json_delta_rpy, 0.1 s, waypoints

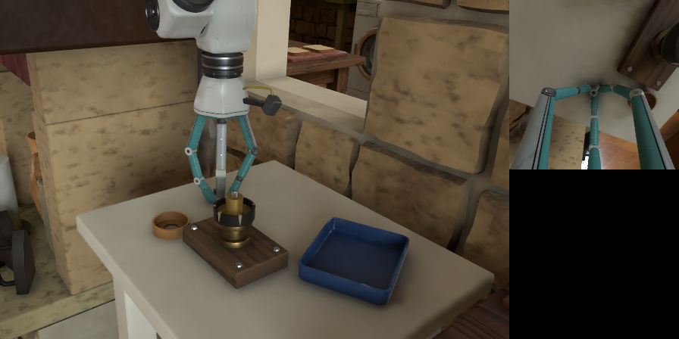R 579 22 772, 0 0 -100, -99 15 0, 16, tips 0 -14 200, 11 8 200, -13 8 200. Base. Camera 162 -511 1130, 62 67 -41, 75 -66 4

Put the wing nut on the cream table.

{"arm": {"position": {"x": -0.8, "y": -1.1, "z": 39.0}, "grip": 0.21, "thumb": {"thumb_x": 0.0, "thumb_y": -11.2, "thumb_z": 0.0}, "index": {"index_x": 10.1, "index_y": 5.4, "index_z": 0.0}, "middle": {"middle_x": -9.1, "middle_y": 4.7, "middle_z": 0.0}}, "base": {"forward": -0.2, "left": 0.0, "turn_left": 0.0}}
